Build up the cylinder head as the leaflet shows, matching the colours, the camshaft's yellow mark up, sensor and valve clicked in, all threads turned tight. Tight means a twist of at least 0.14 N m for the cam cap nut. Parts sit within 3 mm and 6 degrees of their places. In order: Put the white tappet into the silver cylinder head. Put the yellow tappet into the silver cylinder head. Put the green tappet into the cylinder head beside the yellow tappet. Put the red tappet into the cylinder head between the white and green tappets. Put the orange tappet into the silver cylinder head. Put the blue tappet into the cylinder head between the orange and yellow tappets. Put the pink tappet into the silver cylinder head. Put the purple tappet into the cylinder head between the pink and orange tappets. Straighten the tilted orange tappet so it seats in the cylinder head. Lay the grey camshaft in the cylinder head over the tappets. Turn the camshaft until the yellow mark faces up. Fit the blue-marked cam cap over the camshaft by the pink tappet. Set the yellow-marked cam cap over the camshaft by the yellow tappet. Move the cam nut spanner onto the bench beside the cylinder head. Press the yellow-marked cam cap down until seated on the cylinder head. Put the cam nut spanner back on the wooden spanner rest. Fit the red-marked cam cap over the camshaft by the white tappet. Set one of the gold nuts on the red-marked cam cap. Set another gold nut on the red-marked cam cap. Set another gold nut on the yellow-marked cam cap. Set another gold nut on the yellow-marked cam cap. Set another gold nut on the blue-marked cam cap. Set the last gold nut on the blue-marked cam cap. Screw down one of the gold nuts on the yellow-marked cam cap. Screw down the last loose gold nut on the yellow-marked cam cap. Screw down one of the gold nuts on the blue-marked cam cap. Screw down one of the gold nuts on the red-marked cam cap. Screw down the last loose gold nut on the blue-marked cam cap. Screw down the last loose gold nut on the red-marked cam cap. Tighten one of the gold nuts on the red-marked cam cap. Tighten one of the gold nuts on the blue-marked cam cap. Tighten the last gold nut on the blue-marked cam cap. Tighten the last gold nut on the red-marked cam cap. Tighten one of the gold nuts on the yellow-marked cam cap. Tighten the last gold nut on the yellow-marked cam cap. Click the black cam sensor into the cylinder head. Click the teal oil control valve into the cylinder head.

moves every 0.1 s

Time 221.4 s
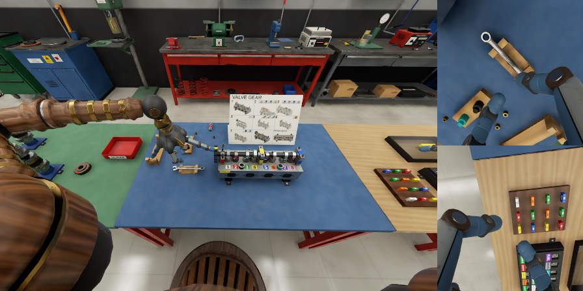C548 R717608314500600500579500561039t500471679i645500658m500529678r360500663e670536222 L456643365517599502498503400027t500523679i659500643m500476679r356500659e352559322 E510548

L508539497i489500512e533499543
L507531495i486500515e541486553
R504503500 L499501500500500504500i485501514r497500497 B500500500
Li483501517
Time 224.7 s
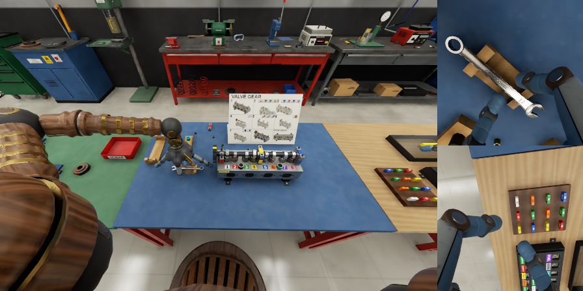C548 R716609313500600500579500561039t500471679i645500658m500529678r360500663e668536220 L454666363500600500498500400027t500523679i646500658m500476679r356500660e358568331 E510548

L499500499t500495500m500505500r498500498
L499501499
Lt500495500m500506500
Lt500495500m500506500r497500497
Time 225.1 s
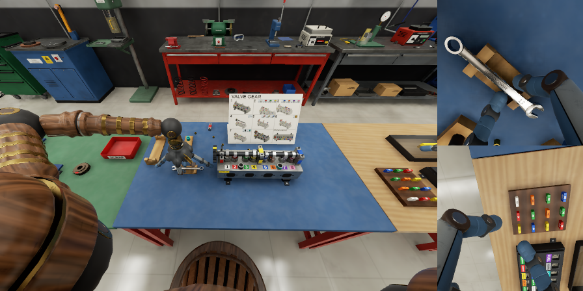C548 R716609313500600500579500561039t500471679i645500658m500529678r360500663e668536220 L454667363500600500498500400017t500518679i646500658m500481679r357500661e358568331 E510548

Lt500495500m500506500
Lt500495500m500506499
Lm500502499
Lt500488492i497500502m500519488r498500498
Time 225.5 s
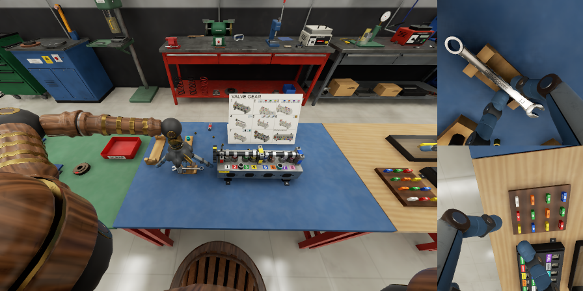C548 R716609313500600500579500561039t500471679i645500658m500529678r360500663e668536220 L454666363500600500498500400010t500514680i646500658m500484680r358500661e358568331 E510548

Lt500476483i494500505m500535474r501500501
Lt500468475i492500506m500546460r505500504
Lt500470477i492500506r507500506
Li492500506r508500506
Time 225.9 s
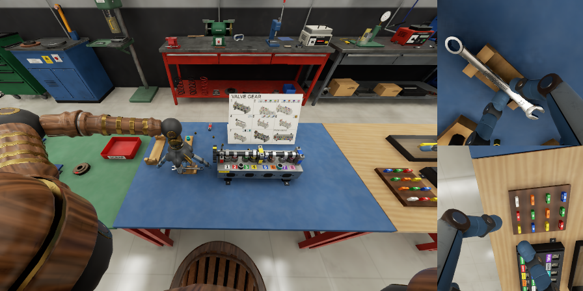C548 R716609313500600500579500561039t500471679i645500658m500529678r360500663e668536220 L454667363500600500498500400006t500512677i637500665m500486678r364500666e358568331 E510548

Li492500505r507500505
Li492500505
L499498499i492500505r501500501
L499495499i492500505
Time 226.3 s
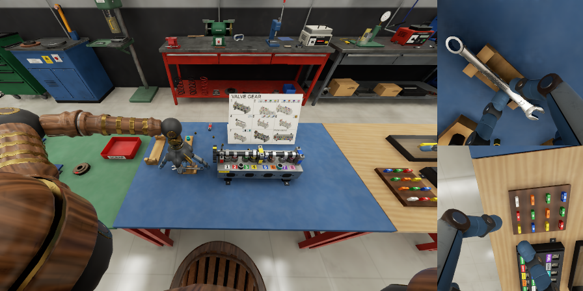C548 R716609313500600500579500561039t500471679i645500658m500529678r360500663e668536220 L454666363500600500498500400006t500512677i627500671m500486678r372500672e358568331 E510548

L499493499i492500505r499500499
L499491499i491500504
L499489499i492500504r501500500
L499488500r503500502e501490501
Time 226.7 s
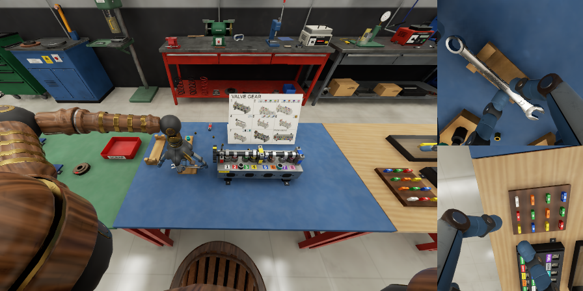C548 R716609313500600500579500561039t500471679i645500658m500529678r360500663e668536220 L454662363500600500498500400006t500512677i617500676m500486678r372500671e358566331 E510548

L499489500r505500503
L499491499
L499495499
hold
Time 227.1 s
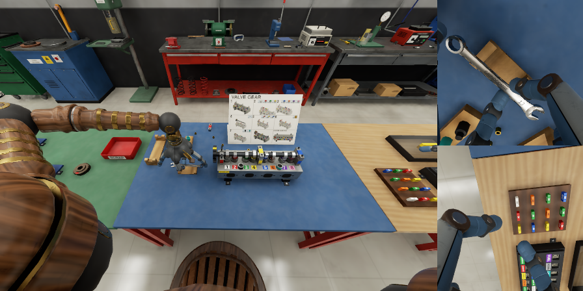C548 R716609313500600500579500561039t500471679i645500658m500529678r360500663e668536220 L454660363500600500498500400006t500512677i616500677m500486678r376500674e358563331 E510548

hold
hold
hold
L499488499
L499475499
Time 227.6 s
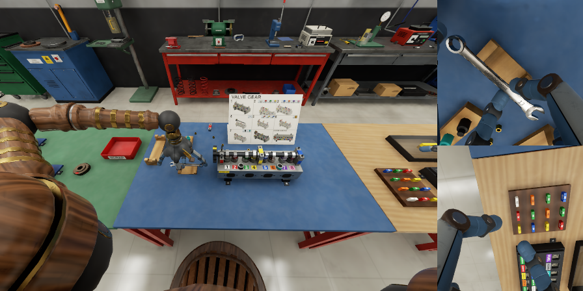C548 R716609313500600500579500561039t500471679i645500658m500529678r360500663e668536220 L454656363500600500498500400006t500512677i616500677m500486678r376500674e358562330 E510548

L499465499
L499460499e501476497
L499456500e501471496
L499455499500501500500e501473495
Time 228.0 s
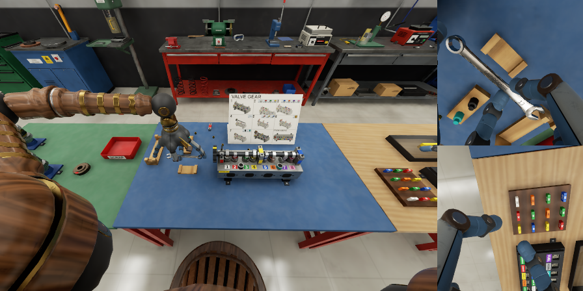C548 R716609313500600500579500561039t500471679i645500658m500529678r360500663e668536220 L454638363500600500498500400006t500512677i616500677m500486678r376500674e357551328 E510548

L501455498499503500500e503475497
L505456497499505500500e506477500
L515461496500511500500e512481508
L525467493499517500500e517486516
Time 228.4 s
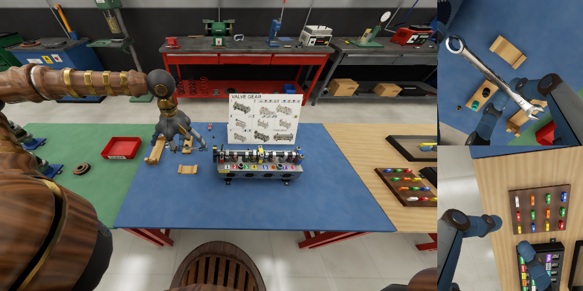C548 R716609313500600500579500561039t500471679i645500658m500529678r360500663e668536220 L459620361500600500485500401006t500512677i616500677m500486678r376500674e359541328 E510548

L533473490499521499500e525491523
L537479489499523499500e530494527
L540484489499525499500e534497530
L541487489499527499500e535499530
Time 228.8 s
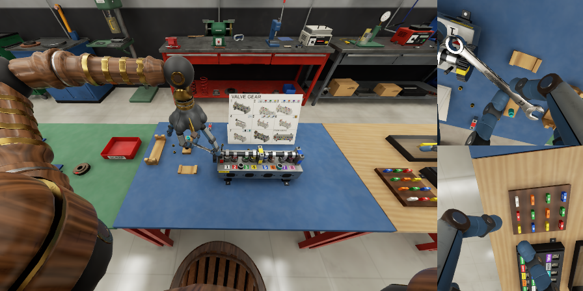C548 R716609313500600500579500561039t500471679i645500658m500529678r360500663e667536220 L476611357500600499451499413006t500512677i616500677m500486678r376500674e371537338 E510548

L540490489499528499500
L540493490500528499500
L539495490500529499500
L539496490499529499500
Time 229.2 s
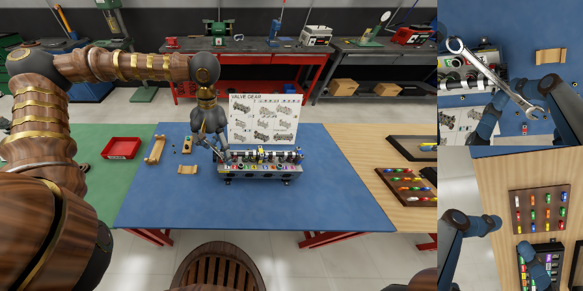C548 R716609313500600500579500561039t500471679i645500658m500529678r360500663e667536220 L494608352500600498418499442006t500512677i616500677m500486678r376500674e387539350 E510548

L539497490499528498500e541508523
L540498490500528498500e541507521
L541499490500528498500e543506519
L542500490500528498500t500472479m499546460r501500500
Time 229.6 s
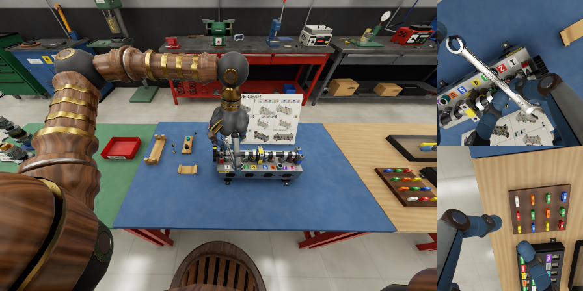C548 R716609313500600500579500561039t500471679i645500658m500529678r360500663e667535220 L512608348501600496402500482006t500512677i616500677m500486678r377500674e405541360 E510548

L542502490500527498500
L542503490500526498500r502500501
L542504490500523498500r504500502e547509511
L542505490500521498500e547506508
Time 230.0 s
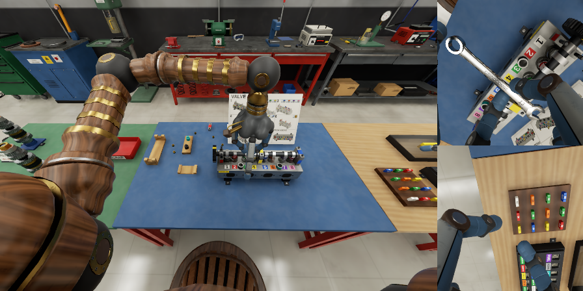C548 R715609313500600500579500561039t500471679i645500658m500529678r360500663e667535220 L531610344501600495402502520006t500512677i616500677m500486678r380500675e425546365 E510548

L542507490500517498500e546508506
L541510490500512498500e545510504
L536517492501507499500e539513503
L529524493e532515502
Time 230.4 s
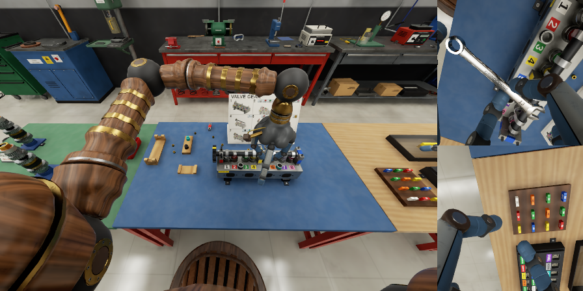C548 R715609313500600500579500561039t500471679i645500658m500529678r360500663e667535220 L548616341501600495407503536006t500512677i616500677m500486678r381500676e444550367 E510548

L516532496e518518502
L504536498500499499500e506520502
L497526499e501514501
L497512499
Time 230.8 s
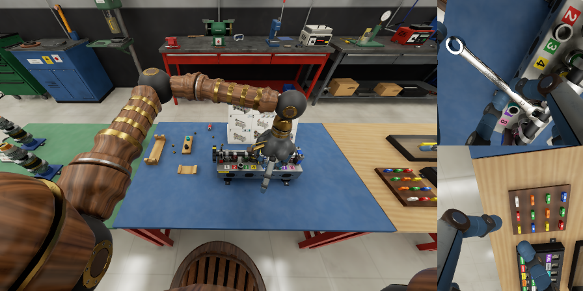C548 R715609313500600500579500561039t500471679i645500658m500529678r360500663e667535219 L551629340501600495407503536006t500512677i616500677m500486678r381500676e449557368 E510548

L498506500
L499508499
L499507499
L499505499
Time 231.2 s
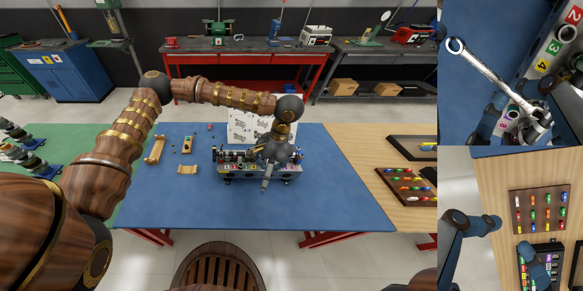C548 R715609313500600500579500561039t500471679i645500658m500529678r360500663e667535220 L551632340501600495407503536006t500512677i616500677m500486678r381500676e449559368 E510548

L498503499
hold
hold
hold
L498500500
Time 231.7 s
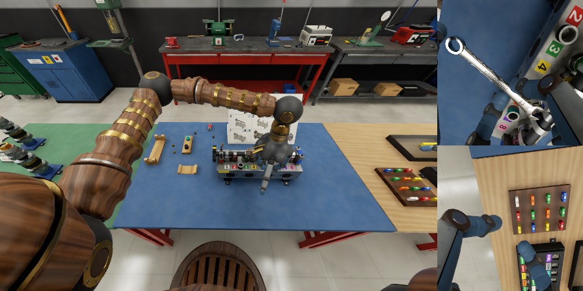C548 R715609313500600500579500561039t500471679i645500658m500529678r360500663e667535220 L551633340502600495407503535006t500512677i616500677m500486678r381500676e448559368 E510548

L496502501500501500500
L496502502
L498500503
L499499503
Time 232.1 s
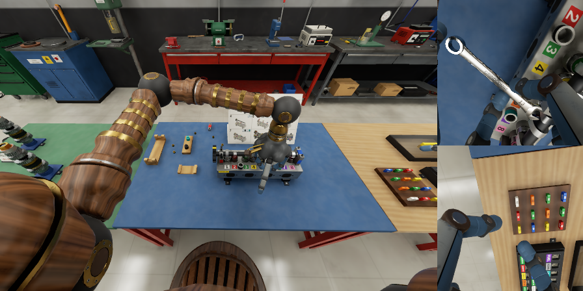C548 R715609313500600500579500561039t500471679i645500658m500529678r360500663e667535220 L550634341501600495407503536006t500512677i616500677m500486678r381500676e447560368 E510548

L499499503
L499499502
L499499501
L499499501
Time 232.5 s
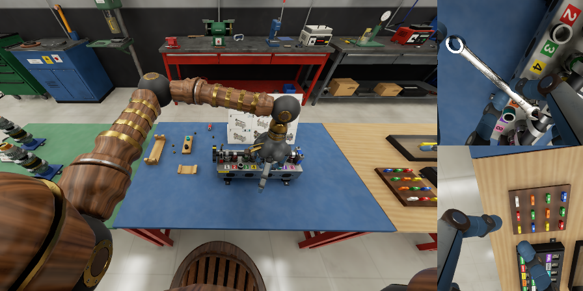C548 R715609313500600500579500561039t500471679i645500658m500529678r360500663e667535220 L550634342501600495407503536006t500512677i616500677m501486678r381500676e447560368 E510548

hold
hold
hold
L498499500
L498499501
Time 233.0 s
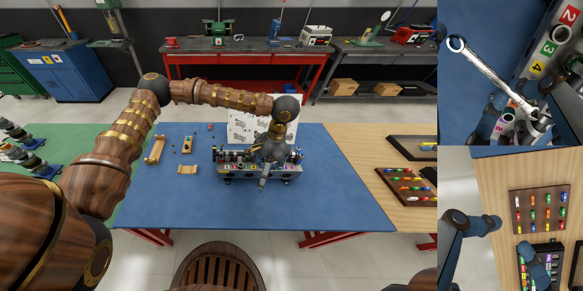C548 R715609313500600500579500561039t500471679i645500658m500529678r360500663e667535220 L550634342501600495407503536006t500512677i616500677m501486678r381500676e447560368 E510548

L498499501
L498498501500502500500
L497498502500505500500
L496499502500505499500
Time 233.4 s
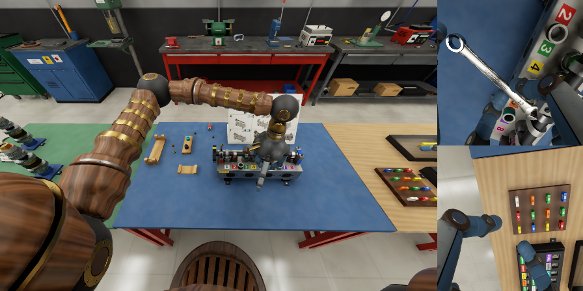C548 R715609313500600500579500561039t500471679i645500658m500529678r360500663e667535220 L549634343501600495409503541006t500512677i616500677m501486678r381500676e446561369 E510548

L496500502501504500500
L496499502501503500500
hold
hold
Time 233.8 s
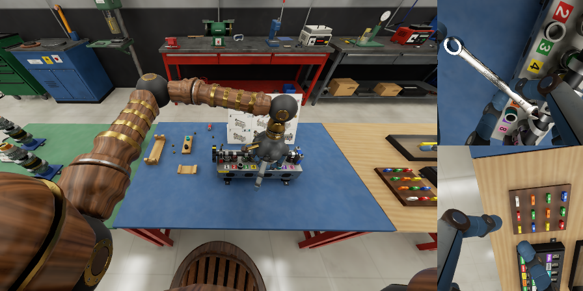C548 R715609313500600500579500561039t500471679i645500658m500529678r360500663e667535220 L549633343502600495410504544006t500512677i616500677m501486679r381500676e445561369 E510548

hold
L496500502
L495500502
hold
L494499502
hold
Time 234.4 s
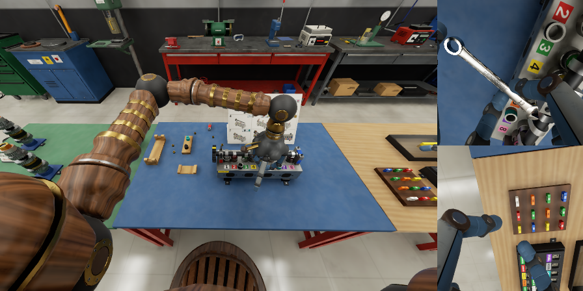C548 R715609313500600500579500561039t500471679i645500658m500529678r360500663e666535220 L549634343502600495410504544006t500511677i616500677m500485679r381500676e444561369 E510548

L494500502t501474480m499547458r501500500
hold
Lr502500500
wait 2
L493499502
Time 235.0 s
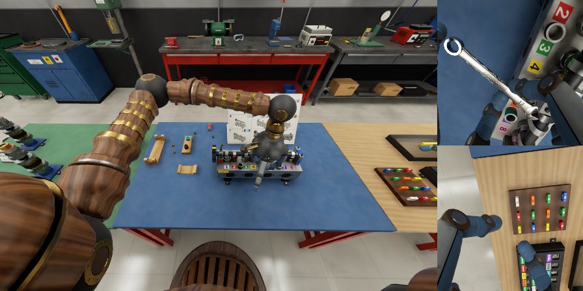C548 R715609313500600500579500561039t500471679i645500658m500529678r360500663e666535220 L548634343502600495410504544006t500511676i616500677m500485679r384500676e444561369 E510548

hold
L492500502
L491500502t500475482r501500501e499497500
Lt500473479m500547460e499496500
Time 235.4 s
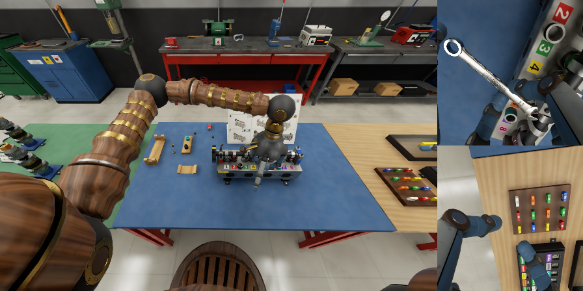C548 R715609313500600500579500561039t500471679i645500658m500529678r360500663e666535220 L548634343503600495410505544006t500510676i616500677m500484679r384500677e443561369 E510548

L491500502
hold
hold
hold
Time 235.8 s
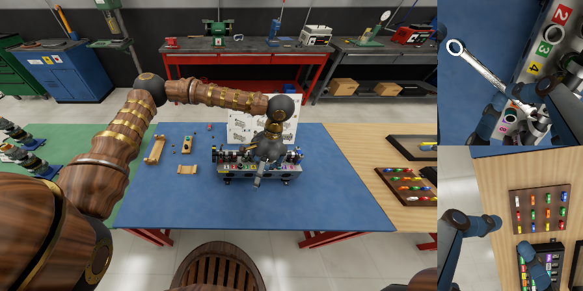C548 R715609313500600500579500561039t500471679i645500658m500529678r360500663e666535220 L547633343503600495410505544000t500502671i616500677m499482680r385500677e443560369 E510548

Lt500483486m501549458
hold
hold
Lt500512499m500501500
hold
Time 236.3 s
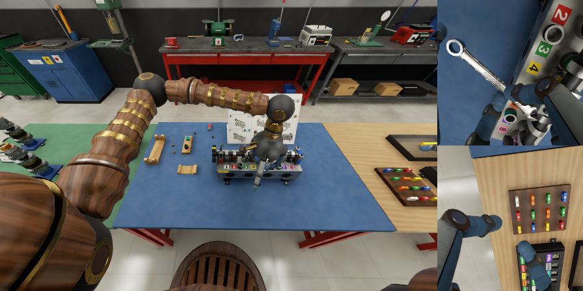C548 R715609313500600500579500561039t500471679i645500658m500529678r360500663e666535220 L547633343503600495410505544001t500503670i616500677m499482680r385500677e443560369 E510548

Lt500512500
Lt500509503m500505498
Lt500503503
Lt500500502
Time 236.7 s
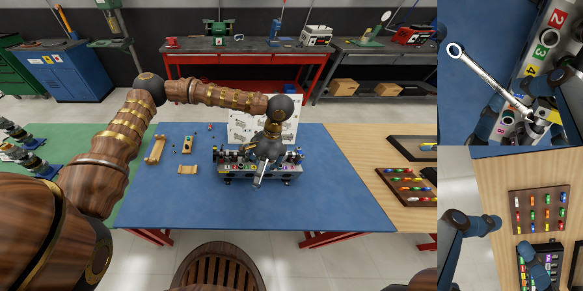C548 R715609313500600500579500561039t500471679i645500658m500529678r360500663e667535220 L547634343502600495410504544023t500516671i616500677m499474684r385500677e443560369 E510548

Lt500498501
Lt500498500
hold
hold
Lt500508507m502510495
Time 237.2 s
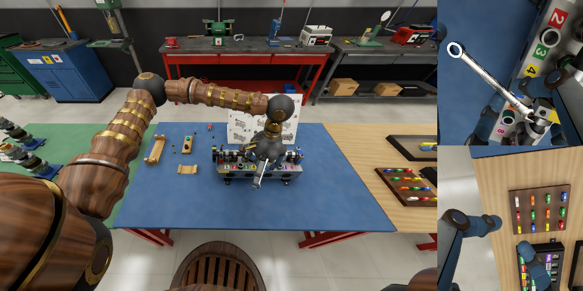C548 R715609313500600500579500561039t500471679i645500658m500529678r360500663e667535220 L547634343502600495410504544020t500514672i616500677m499474684r385500677e443560369 E510548

hold
hold
Lt500502501
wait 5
Lm501511497
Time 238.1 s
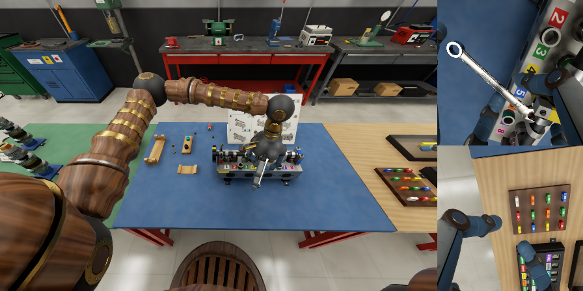C548 R715609313500600500579500561039t500471679i645500658m500529678r360500663e667535220 L547634343502600495410504544028t500522679i616500677m500475683r385500677e443560369 E510548

Lm501511498
hold
hold
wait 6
L497500500500500500500
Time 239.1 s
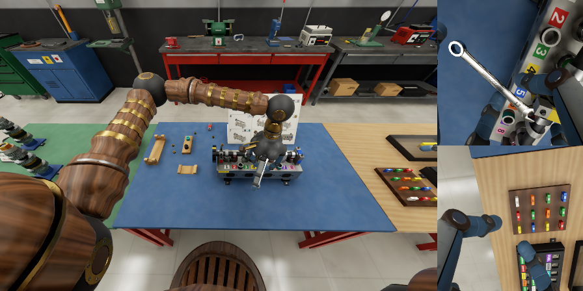C548 R715609313500600500579500561039t500471679i645500658m500529678r360500663e667535220 L547634343502600495410504544027t500522679i616500677m499475685r385500677e443560369 E510548

L497500500499500499500
hold
L497500499
L498501499500500499500
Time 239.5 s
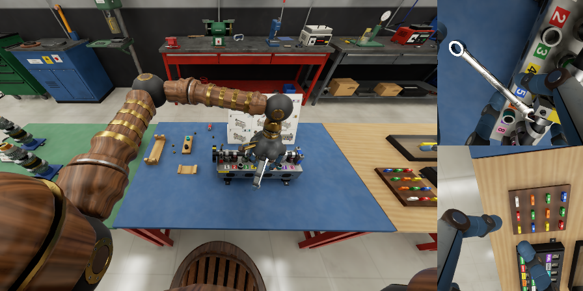C548 R715609313500600500579500561039t500471679i645500658m500529678r360500663e667535220 L547634343503600494410506544027t500522679i616500677m500476685r385500677e442561369 E510548

hold
hold
L497500499499500499500m501510496
L498500499
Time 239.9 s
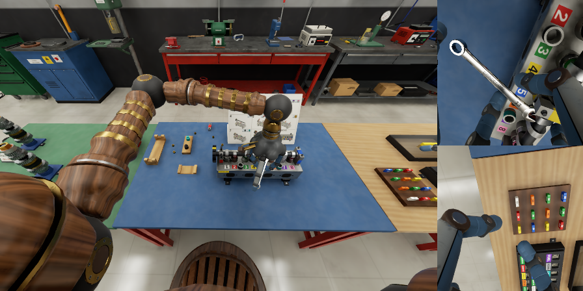C548 R715609313500600500579500561039t500471679i645500658m500529678r360500663e667535220 L547634343505600493410507544025t500522679i616500677m499477684r385500677e441562369 E510548

hold
L498500499500500499500
Lm501510497
Lm501510497
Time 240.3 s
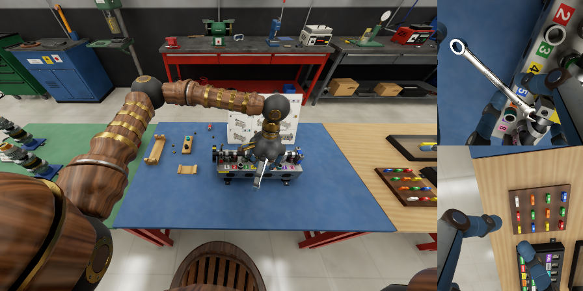C548 R715609313500600500579500561039t500471679i645500658m500529678r360500663e667535220 L548634343507600493410509543024t500522679i616500677m500478684r385500677e440563369 E510548

hold
Lm501510496
Lt500489500m501491501
Lt500488500m501516492
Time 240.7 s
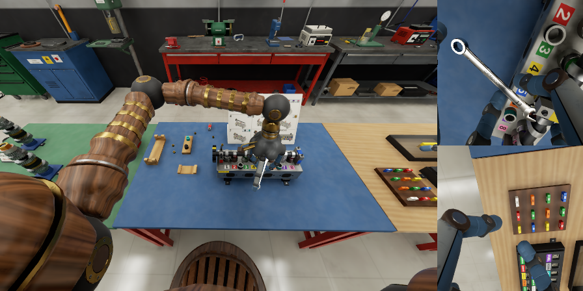C548 R715609313500600500579500561039t500471679i645500658m500529678r360500663e667535220 L548634343506600493410509543021t500517679i616500677m500476685r385500677e440563369 E510548

Lm501518492
Lm500517493
Lt500498500
Lt500499500
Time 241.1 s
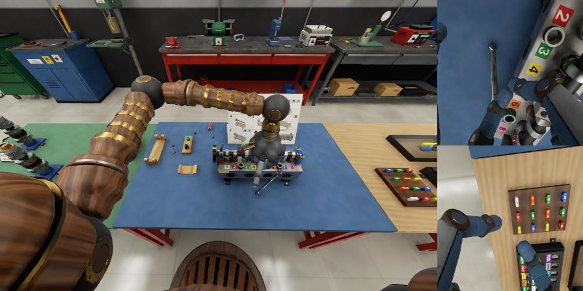C548 R715609313500600500579500561039t500471679i645500658m500529678r360500663e667535220 L547634343506600493410509543000t500511679i616500677m500493678r385500677e440563369 E510548

hold
hold
hold
hold
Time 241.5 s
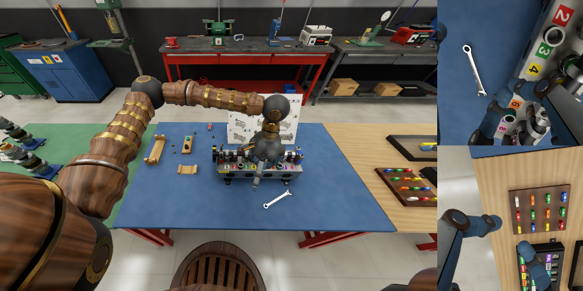C548 R715609313500600500579500561039t500471679i645500658m500529678r360500663e667535220 L547634343506600493410509543000t500511679i616500677m500493678r385500677e440563369 E510548

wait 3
L500499499
L500499499499500499500
hold
L499499499
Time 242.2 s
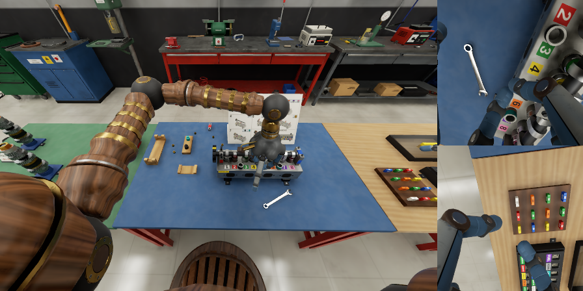C548 R715609313500600500579500561039t500471679i645500658m500529678r360500663e667535220 L548634343507599492410510543000t500511679i616500677m500493678r385500677e440563369 E510548

L500499498500500499500
hold
L500499499500500499500
hold
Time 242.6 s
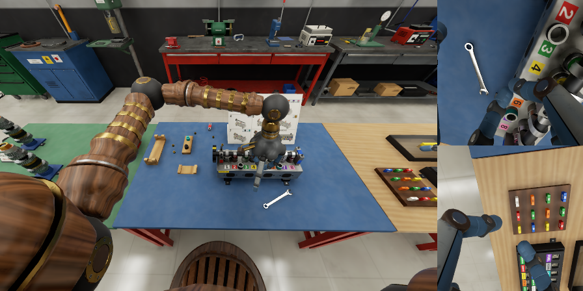C548 R715609313500600500579500561039t500471679i645500658m500529678r360500663e667535220 L548634343508599492411511543000t500511679i616500677m500493678r385500677e440564369 E510548

L499499499500500499500
hold
L499499499
hold
hold
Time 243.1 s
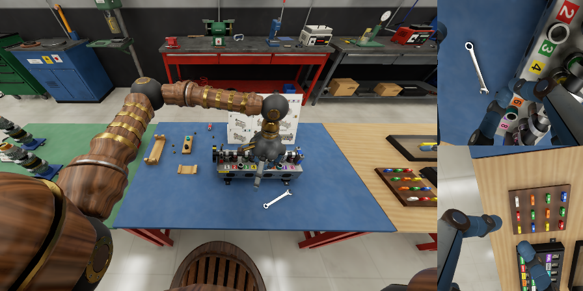C548 R715609313500600500579500561039t500471679i645500658m500529678r360500663e667535220 L549634343509599492411512543000t500511679i616500677m500493678r385500677e440564369 E510548

L499494499t500501499i522500487m500495501r478500487
L499489499500499500500t500507499m500489501
L499487499500497500500t500513500i519500488m500484501
L499487500499494500500t500516501i514500490m500482501r486500490
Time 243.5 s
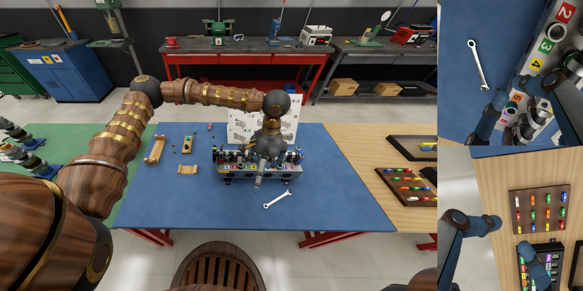C548 R715609313500600500579500561039t500471679i645500658m500529678r360500663e667535220 L549630343509599492409511540018t500520679i637500664m500482678r364500665e440562369 E510548

L499487501499490501500t500517500i510500492m500481500r490500492e504489499
L499486502499486502500t500517500m500481501r492500494
L500486503500482502500t500518500m500481501
L500488505500478502500t500516500m500482500r496500496
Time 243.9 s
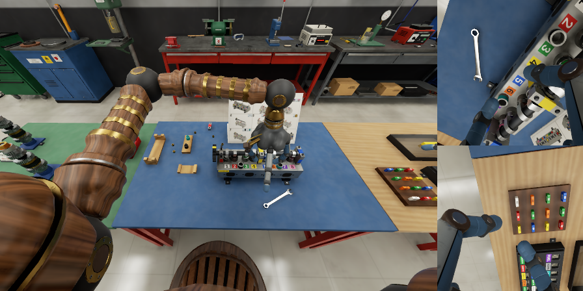C548 R715607313500600500579500561039t500471679i645500658m500529678r360500663e667535220 L549623344508599493402509518063t500542679i646500658m500459679r357500660e440556368 E510548

L499490506499475503500t500511500e503490500
L499491507499474503500e506487499
L499492507499474503500r496500496e505488499
L499492507500474503500e504491499
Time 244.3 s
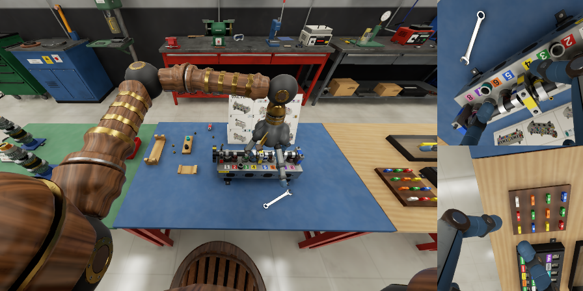C548 R715609313500600500579500561039t500471679i645500658m500529678r360500663e667536220 L549621348506600494403504478080t500550679i646500657m500450679r357500660e441552368 E510548

L499491508500473502500e504488498
L499493507500473502500
L499493508500473502500
L499494508500473502500
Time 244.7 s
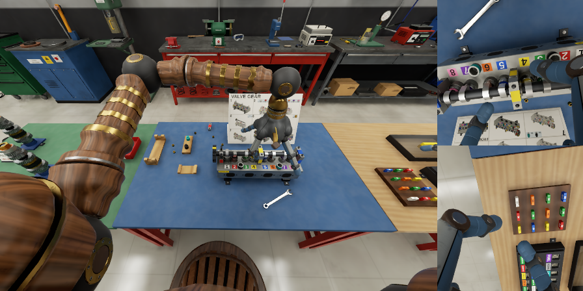C548 R715608313500600500579500561039t500471679i645500658m500529678r360500663e667535220 L549617351504600496420501440080t500550679i646500657m500450679r357500660e442547367 E510548

L499496509500474502500e504492499
L499496509501474502500e505489498
L499497509501473501500e505491498
L499498509501474501500e506492498
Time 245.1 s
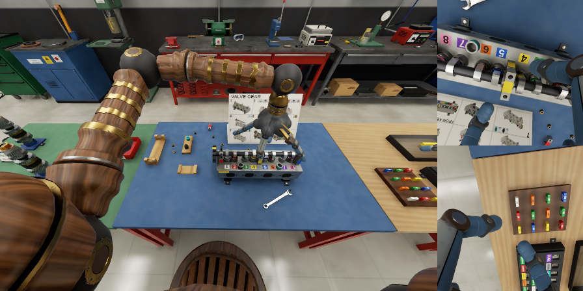C548 R715609313500600500579500561039t500471679i645500658m500529678r360500663e667535220 L549616356503600498451500413080t500550679i646500657m500450679r357500660e443543366 E510548

L499498510501476501500
L500500510501477501500
L500503508501480501500
L499504506501483501500
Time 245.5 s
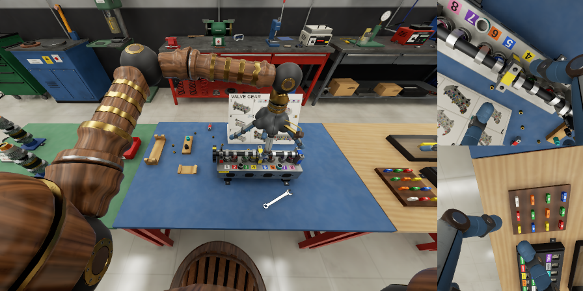C548 R715609313500600500579500561039t500471679i645500658m500529678r360500663e667535220 L549617360501600500482500402080t500550679i646500657m500450679r357500660e444541366 E510548

L499504505501486500500
L499505504501489500500e503499500
L498506502500493500500
L498505500500496500500
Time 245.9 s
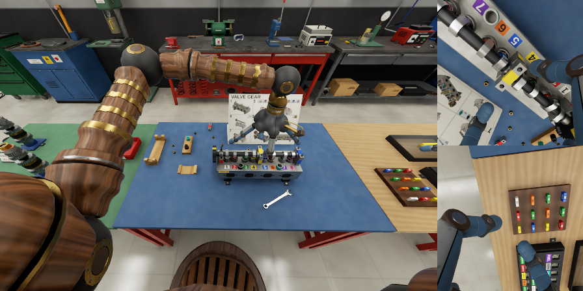C548 R715609313500600500579500561039t500471679i645500658m500529678r360500663e667535220 L549620362500600500497500400080t500550679i646500657m500450679r357500660e445541366 E510548

L499503499
L499500499
hold
hold
L498504499t500499500r497500497
